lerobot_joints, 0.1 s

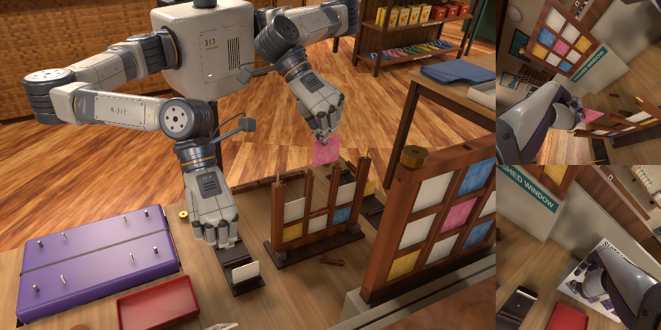R joints 99 58 -95 88 67 -68 51, 656 -367 243, 0 0 -100, 97 -26 0, 3, tips 15 34 124, 16 59 125, 7 43 74, -10 40 66, -21 39 59. L joints 105 -1 -90 75 57 -88 64, 627 -92 327, 18 22 -96, -98 14 -15, 0, tips 14 -40 124, 17 -52 126, 7 -45 63, -10 -43 56, -22 -42 51. Torso joints 710. Base. Camera 1019 -579 719, -64 48 -60, 61 79 -3
{"right_j1.pos": 99.3, "right_j2.pos": 57.5, "right_j3.pos": -95.3, "right_j4.pos": 88.3, "right_j5.pos": 67.4, "right_j6.pos": -67.6, "right_j7.pos": 50.7, "right_grip.pos": 3, "right_thumb_x.pos": 15.1, "right_thumb_y.pos": 33.8, "right_thumb_z.pos": 124.2, "right_index_x.pos": 15.9, "right_index_y.pos": 59.4, "right_index_z.pos": 125.3, "right_middle_x.pos": 6.6, "right_middle_y.pos": 43.4, "right_middle_z.pos": 73.9, "right_ring_x.pos": -9.9, "right_ring_y.pos": 39.9, "right_ring_z.pos": 66.0, "right_little_x.pos": -21.2, "right_little_y.pos": 39.0, "right_little_z.pos": 59.2, "left_j1.pos": 104.6, "left_j2.pos": -0.9, "left_j3.pos": -89.7, "left_j4.pos": 75.0, "left_j5.pos": 57.0, "left_j6.pos": -87.8, "left_j7.pos": 63.6, "left_grip.pos": 0, "left_thumb_x.pos": 14.5, "left_thumb_y.pos": -40.1, "left_thumb_z.pos": 124.2, "left_index_x.pos": 16.6, "left_index_y.pos": -51.7, "left_index_z.pos": 125.5, "left_middle_x.pos": 6.5, "left_middle_y.pos": -44.7, "left_middle_z.pos": 62.9, "left_ring_x.pos": -9.9, "left_ring_y.pos": -42.7, "left_ring_z.pos": 55.9, "left_little_x.pos": -21.8, "left_little_y.pos": -41.9, "left_little_z.pos": 50.8, "t1.pos": 710.4, "forward.pos": 0.0, "left.pos": 0.0, "turn_left.pos": 0.0}

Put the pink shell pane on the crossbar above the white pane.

{"right_j1.pos": 99.3, "right_j2.pos": 57.5, "right_j3.pos": -95.3, "right_j4.pos": 88.3, "right_j5.pos": 67.4, "right_j6.pos": -67.6, "right_j7.pos": 50.7, "right_grip.pos": 3, "right_thumb_x.pos": 15.5, "right_thumb_y.pos": 34.3, "right_thumb_z.pos": 124.2, "right_index_x.pos": 15.1, "right_index_y.pos": 58.7, "right_index_z.pos": 125.1, "right_middle_x.pos": 6.6, "right_middle_y.pos": 43.4, "right_middle_z.pos": 74.0, "right_ring_x.pos": -10.0, "right_ring_y.pos": 40.0, "right_ring_z.pos": 65.3, "right_little_x.pos": -21.0, "right_little_y.pos": 39.2, "right_little_z.pos": 59.1, "left_j1.pos": 104.3, "left_j2.pos": -1.9, "left_j3.pos": -89.4, "left_j4.pos": 72.6, "left_j5.pos": 58.5, "left_j6.pos": -88.1, "left_j7.pos": 60.8, "left_grip.pos": 0, "left_thumb_x.pos": 17.0, "left_thumb_y.pos": -52.0, "left_thumb_z.pos": 120.2, "left_index_x.pos": 18.6, "left_index_y.pos": -39.9, "left_index_z.pos": 120.9, "left_middle_x.pos": 6.5, "left_middle_y.pos": -44.2, "left_middle_z.pos": 63.5, "left_ring_x.pos": -10.0, "left_ring_y.pos": -43.0, "left_ring_z.pos": 55.9, "left_little_x.pos": -21.2, "left_little_y.pos": -41.5, "left_little_z.pos": 51.1, "t1.pos": 710.4, "forward.pos": 0.0, "left.pos": 0.0, "turn_left.pos": 0.0}
